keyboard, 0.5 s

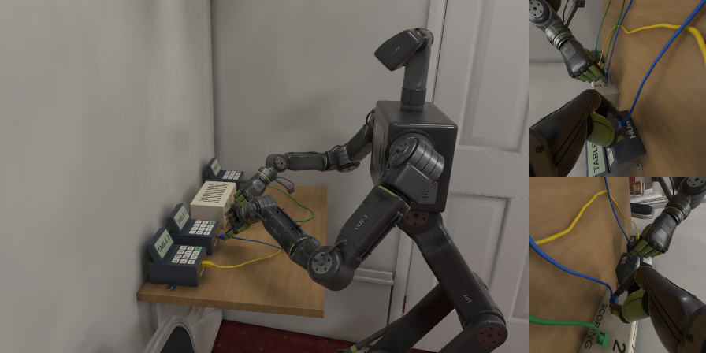R -90 705 1485, -69 71 10, -14 0 -99, 3, tips 15 34 124, 16 60 125, 7 45 63, -10 43 56, -22 42 50. L -111 704 1317, -70 71 10, -13 1 -99, 4, tips 17 -32 124, 17 -57 126, 6 -45 63, -10 -43 56, -22 -42 51. Base. Camera 757, 0 36 93, 100 -1 0

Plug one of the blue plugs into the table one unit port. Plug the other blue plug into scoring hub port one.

R> a6 x3 L> a6 w2 x4
